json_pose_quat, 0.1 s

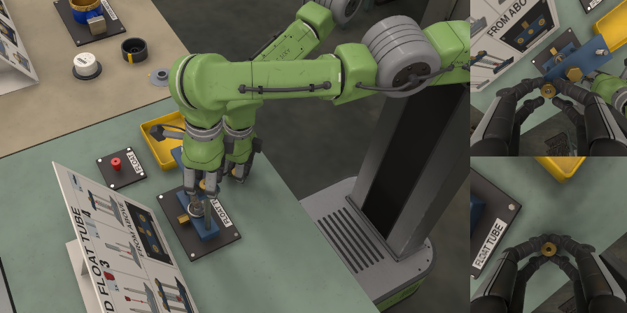R 465 -58 15, -1 0 -100, -78 -63 1, 0, tips 19 -7 147, 18 7 147, -18 7 147, -18 -6 147. L 595 51 200, 0 0 -100, -64 -77 0, 12, tips 18 14 146, 18 -14 146, -18 -14 146, -18 14 146. Base. Camera 819 531 962, -31 -53 -79, -88 48 2
{"right": {"position": [0.465, -0.058, 0.015], "rotation": [0.002, 0.903, -0.429, -0.003], "gripper": 0.000, "thumb": [0.019, -0.007, 0.147], "index": [0.018, 0.007, 0.147], "middle": [-0.018, 0.007, 0.147], "ring": [-0.018, -0.006, 0.147]}, "left": {"position": [0.595, 0.051, 0.200], "rotation": [0.001, -0.940, 0.341, 0.003], "gripper": 0.012, "thumb": [0.018, 0.014, 0.146], "index": [0.018, -0.014, 0.146], "middle": [-0.018, -0.014, 0.146], "ring": [-0.018, 0.014, 0.146]}, "base": [0.000, 0.000, 0.000]}

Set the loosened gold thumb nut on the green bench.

{"right": {"gripper": 0.019, "thumb": [0.019, -0.019, 0.147], "index": [0.018, 0.018, 0.147], "middle": [-0.018, 0.019, 0.147], "ring": [-0.018, -0.018, 0.147]}, "left": {"thumb": [0.018, 0.014, 0.147]}}
